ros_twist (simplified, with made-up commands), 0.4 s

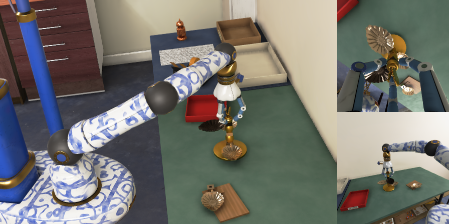R 482 389 146, 0 0 -100, 64 -77 0, 31, tips 0 -25 146, 21 12 146, -19 11 145. Base. Camera 806 -1113 1159, -29 80 -53, 96 28 -10

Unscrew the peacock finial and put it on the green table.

twist: {linear: {x: 0.000, y: -0.001, z: -0.001}, angular: {x: 0.00, y: 0.00, z: -2.03}}
gripper: {position: 0.031}
thumb: {thumb_x: 0.000, thumb_y: 0.000, thumb_z: 0.000}
index: {index_x: 0.000, index_y: 0.000, index_z: 0.000}
middle: {middle_x: 0.000, middle_y: 0.000, middle_z: 0.000}
cmd_vel: {linear: {x: 0.000, y: 0.000}, angular: {z: 0.000}}
